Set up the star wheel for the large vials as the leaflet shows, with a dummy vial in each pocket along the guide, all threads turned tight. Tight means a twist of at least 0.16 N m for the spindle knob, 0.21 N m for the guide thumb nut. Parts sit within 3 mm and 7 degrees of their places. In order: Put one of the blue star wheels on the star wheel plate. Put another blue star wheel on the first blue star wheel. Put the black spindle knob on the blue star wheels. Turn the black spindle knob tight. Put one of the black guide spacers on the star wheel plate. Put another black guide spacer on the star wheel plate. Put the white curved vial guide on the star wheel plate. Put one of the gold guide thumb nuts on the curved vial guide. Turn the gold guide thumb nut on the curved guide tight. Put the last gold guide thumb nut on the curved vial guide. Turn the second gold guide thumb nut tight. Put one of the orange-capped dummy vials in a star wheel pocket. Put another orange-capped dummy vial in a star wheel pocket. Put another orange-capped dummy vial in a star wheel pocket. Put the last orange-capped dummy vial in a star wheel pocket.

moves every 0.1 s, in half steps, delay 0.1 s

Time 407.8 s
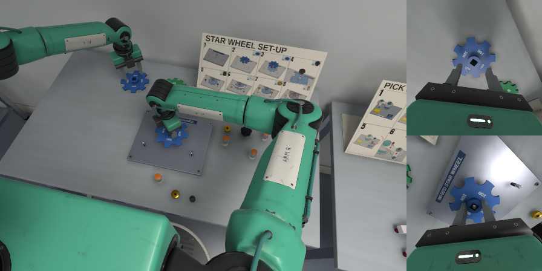C562 R464694360501600500554500416035e548619323 L421697430500600500588500547057e366606363

R499534498 L491538504
R499536498 L494542500
R499526498 L497530499
R499512498 L499516498
hold
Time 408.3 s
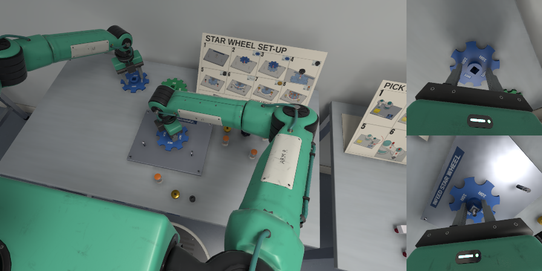C562 R464702360500600500554500416035e547623322 L419706431500600500588500547057e369611362

hold
L498498496501500502460
L498498496501500502460
L501498497500500500460
L501498497500500500466
